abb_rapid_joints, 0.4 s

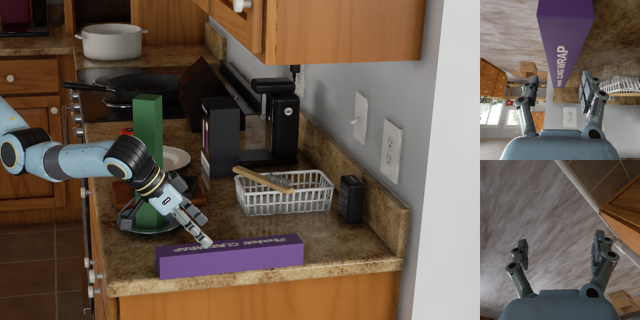R joints 28 0 84 0 -109 0, 515 -241 801, 0 0 -100, 0 100 0, 104. L joints 62 -9 46 -37 -81 52, 750 254 994, 44 47 -76, -73 68 0, 75. Torso joints 449. Camera 1584 -949 1676, -50 80 -34, 85 53 2
T_ROB_R: MoveAbsJ [27.8,0.0,83.7,0.0,-109.3,0.0], vmax, fine, tool0;
T_ROB_R: g_MoveTo 104.0;
T_ROB_L: MoveAbsJ [62.2,-9.4,46.2,-36.7,-81.4,51.6], vmax, fine, tool0;
T_ROB_L: g_MoveTo 74.5;
Set_torso [448.8];

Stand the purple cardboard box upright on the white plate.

T_ROB_R: MoveAbsJ [27.8,0.0,83.6,0.0,-109.3,0.0], vmax, fine, tool0;
T_ROB_L: MoveAbsJ [61.6,-9.2,44.8,-36.7,-79.6,52.6], vmax, fine, tool0;
